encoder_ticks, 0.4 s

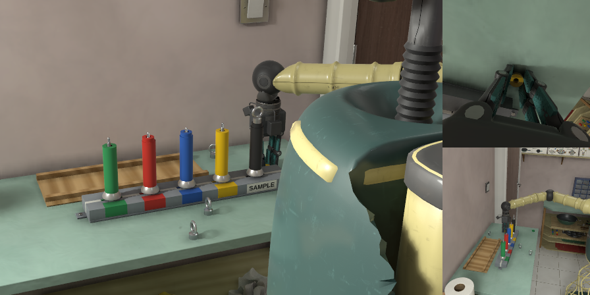R joints 91 40 83 84 91 84 44, 861 -225 19, 0 0 -100, 0 -100 0, 23. Torso joints 553. Base. Camera -543 506 709, 85 -37 -38, -39 -92 2
3083,2504,2991,3003,3088,3001,2543,23,553,0,0,2048

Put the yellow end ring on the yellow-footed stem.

3125,2505,2998,3008,3116,3038,2544,0,553,0,0,2048
